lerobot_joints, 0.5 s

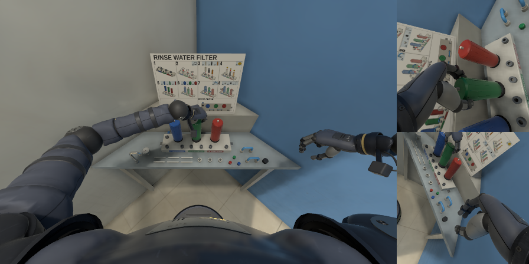R joints 35 115 -64 124 127 -27 -50, 343 -417 283, 0 0 -100, 79 61 0, 25, tips 15 27 125, 23 66 126, 7 67 126, -10 41 66, -21 39 60. L joints 59 26 -78 97 38 -57 7, 567 10 193, 30 17 -94, -49 87 0, 50, tips 15 -12 125, 24 -78 125, 6 -77 125, -10 -43 56, -22 -42 51. Torso joints 887. Base. Head 0 55. Camera 123 0 737, 57 0 -82, 0 -100 0
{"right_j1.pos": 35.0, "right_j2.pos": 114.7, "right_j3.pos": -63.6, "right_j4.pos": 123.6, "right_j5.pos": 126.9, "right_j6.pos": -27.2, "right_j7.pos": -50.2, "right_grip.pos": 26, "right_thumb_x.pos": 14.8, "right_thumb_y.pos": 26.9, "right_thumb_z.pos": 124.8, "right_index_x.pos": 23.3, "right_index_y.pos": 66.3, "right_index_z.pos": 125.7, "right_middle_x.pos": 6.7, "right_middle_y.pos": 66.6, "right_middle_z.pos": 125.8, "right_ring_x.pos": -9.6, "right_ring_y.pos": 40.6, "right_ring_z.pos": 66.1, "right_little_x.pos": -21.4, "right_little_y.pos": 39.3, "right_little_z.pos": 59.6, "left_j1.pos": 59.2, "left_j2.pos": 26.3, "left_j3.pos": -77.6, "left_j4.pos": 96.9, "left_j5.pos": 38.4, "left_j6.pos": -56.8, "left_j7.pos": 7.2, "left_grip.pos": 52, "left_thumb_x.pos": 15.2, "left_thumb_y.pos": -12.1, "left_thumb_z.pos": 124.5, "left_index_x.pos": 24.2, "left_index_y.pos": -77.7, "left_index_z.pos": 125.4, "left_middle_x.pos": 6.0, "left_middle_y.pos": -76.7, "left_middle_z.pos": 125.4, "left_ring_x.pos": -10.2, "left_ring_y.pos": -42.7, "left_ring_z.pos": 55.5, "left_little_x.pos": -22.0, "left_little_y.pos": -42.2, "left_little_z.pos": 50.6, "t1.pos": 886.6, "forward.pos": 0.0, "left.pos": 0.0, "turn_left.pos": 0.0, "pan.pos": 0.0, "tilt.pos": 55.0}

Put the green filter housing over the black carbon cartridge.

{"right_j1.pos": 34.9, "right_j2.pos": 114.7, "right_j3.pos": -63.5, "right_j4.pos": 123.6, "right_j5.pos": 126.8, "right_j6.pos": -27.1, "right_j7.pos": -50.0, "right_grip.pos": 26, "right_thumb_x.pos": 14.9, "right_thumb_y.pos": 26.8, "right_thumb_z.pos": 124.8, "right_index_x.pos": 23.1, "right_index_y.pos": 66.9, "right_index_z.pos": 125.7, "right_middle_x.pos": 6.7, "right_middle_y.pos": 67.1, "right_middle_z.pos": 125.8, "right_ring_x.pos": -9.6, "right_ring_y.pos": 40.7, "right_ring_z.pos": 65.8, "right_little_x.pos": -21.2, "right_little_y.pos": 39.3, "right_little_z.pos": 59.7, "left_j1.pos": 58.2, "left_j2.pos": 26.2, "left_j3.pos": -77.9, "left_j4.pos": 96.4, "left_j5.pos": 37.0, "left_j6.pos": -55.7, "left_j7.pos": 7.3, "left_grip.pos": 37, "left_thumb_x.pos": 15.9, "left_thumb_y.pos": -36.0, "left_thumb_z.pos": 120.6, "left_index_x.pos": 22.8, "left_index_y.pos": -66.4, "left_index_z.pos": 123.2, "left_middle_x.pos": 6.4, "left_middle_y.pos": -64.6, "left_middle_z.pos": 122.2, "left_ring_x.pos": -10.5, "left_ring_y.pos": -42.1, "left_ring_z.pos": 55.9, "left_little_x.pos": -21.6, "left_little_y.pos": -42.2, "left_little_z.pos": 50.5, "t1.pos": 886.7, "forward.pos": 0.0, "left.pos": 0.0, "turn_left.pos": 0.0, "pan.pos": 0.0, "tilt.pos": 55.0}
